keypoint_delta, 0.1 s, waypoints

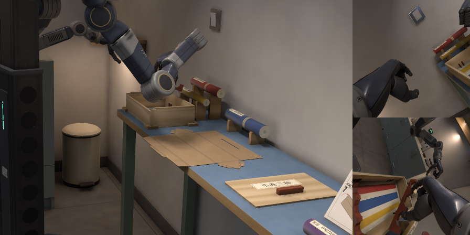R -23 417 2152, -1 91 41, -91 -18 38, 45, tips 15 6 124, 15 88 125, 6 45 63, -10 43 56, -22 42 51. L -209 378 2386, 47 87 16, -82 50 -27, 27, tips 15 -18 124, 15 -76 125, 6 -44 74, -10 -40 66, -22 -39 60. Base. Camera 580, 1 26 97, 100 -5 0

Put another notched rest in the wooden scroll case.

R491507514481491523501501489t501524498i502476498m500500500r500500500l501499501 L501500500494502498502498501t500500500i500499500m500500501r500500500l500500500 B500500500
